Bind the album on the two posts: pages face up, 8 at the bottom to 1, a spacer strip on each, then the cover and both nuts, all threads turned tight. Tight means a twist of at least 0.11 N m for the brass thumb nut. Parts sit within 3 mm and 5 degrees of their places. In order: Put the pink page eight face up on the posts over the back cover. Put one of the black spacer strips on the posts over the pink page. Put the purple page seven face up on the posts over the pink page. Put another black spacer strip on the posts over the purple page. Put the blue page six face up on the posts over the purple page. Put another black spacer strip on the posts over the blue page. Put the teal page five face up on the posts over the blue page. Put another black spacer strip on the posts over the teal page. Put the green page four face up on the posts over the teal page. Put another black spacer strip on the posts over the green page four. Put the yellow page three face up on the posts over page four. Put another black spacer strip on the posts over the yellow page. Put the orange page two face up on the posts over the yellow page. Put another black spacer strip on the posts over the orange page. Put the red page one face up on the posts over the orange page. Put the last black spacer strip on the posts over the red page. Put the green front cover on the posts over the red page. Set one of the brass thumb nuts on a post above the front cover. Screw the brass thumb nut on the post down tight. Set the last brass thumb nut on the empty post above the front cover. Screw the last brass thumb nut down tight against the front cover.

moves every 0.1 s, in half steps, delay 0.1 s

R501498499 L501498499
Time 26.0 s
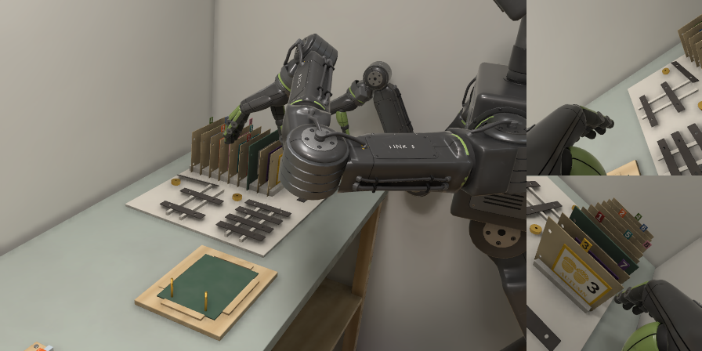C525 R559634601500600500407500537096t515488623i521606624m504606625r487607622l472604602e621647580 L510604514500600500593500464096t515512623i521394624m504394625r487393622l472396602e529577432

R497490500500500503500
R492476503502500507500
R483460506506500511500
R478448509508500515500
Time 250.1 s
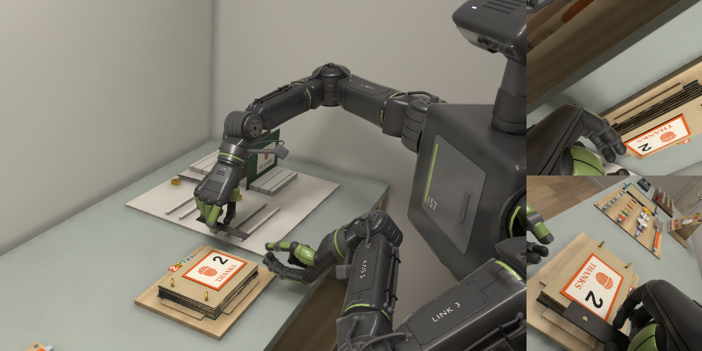C525 R489646493500600500453500412009t518530607i518562608m506544563r490542557l478541552e548587570 L519645473409500542495401489013t515467624i524439625m506439625r490460566l478461560e549632382

R469492389
R474504393e425496430
R480514399e434496430
R489516418
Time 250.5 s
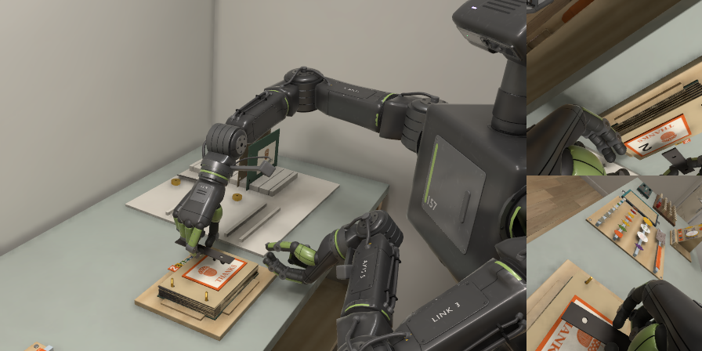C525 R483648470500600499453499412009t517530607i518562608m506545562r490543556l478542551e532587555 L519645473409500542495401489013t515467624i524439625m506439625r490460566l478461560e549633383

R495512441
R499506469
hold
hold
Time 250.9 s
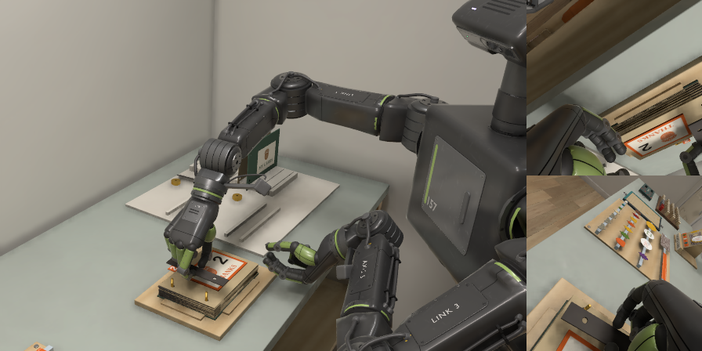C525 R482649461499600499453499412009t517530607i518562608m506545562r490543556l478542551e528587549 L519645474409500542495401489013t515467624i524439625m506439625r490460566l478461560e549633383

hold
hold
hold
R495502485498502496500
R488506472498504493500
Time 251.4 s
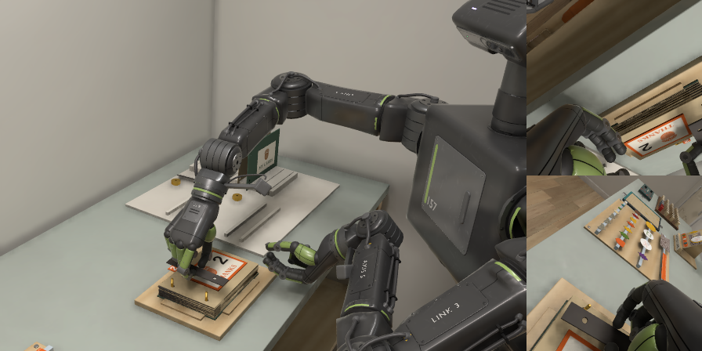C525 R482650461500600499453499412009t517530607i518562608m506545562r490543556l478542551e527588548 L519645474409500542495401489013t515467624i524439625m506439625r490460566l478461560e549633383

R486506471498504493500
R489504476497502494500
R497504486
R501506496
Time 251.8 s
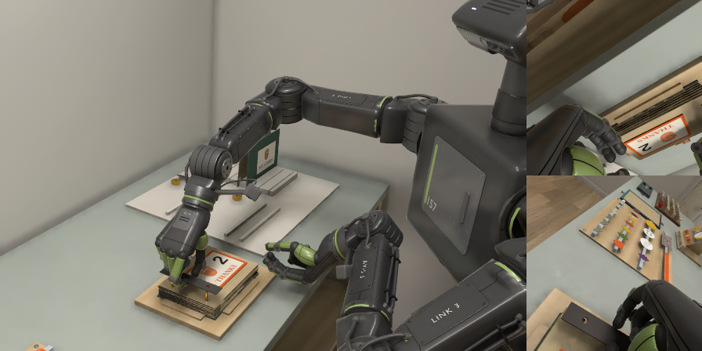C525 R479651456505600497451500413009t517530607i518562608m506545562r490543556l478542551e524590543 L519645473409500542495401489013t515467624i524439625m506439625r490460566l478461560e549633383

R503508500
R503510500
R501510499
R503510497
